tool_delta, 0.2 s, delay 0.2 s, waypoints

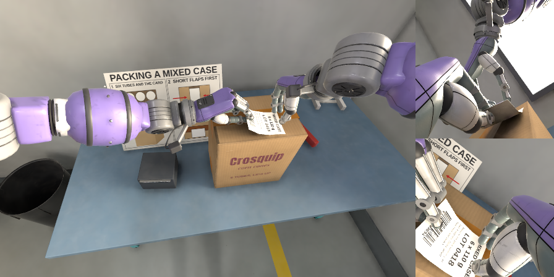R 184 353 356, 0 100 0, -14 0 99, 24, tips 15 28 125, 21 66 125, 5 66 125, -12 67 122. L 102 357 346, 81 57 14, -56 82 -10, 0, tips 15 -41 124, 17 -52 125, 6 -45 63, -10 -43 56. Base. Head 3 52. Camera 660, 0 79 62, 100 0 0

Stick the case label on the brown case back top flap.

R499500500500500500499t500500500m500500500 L499509503500500500500t501491497i501511496m500500501r500501500 B500500500 E501500
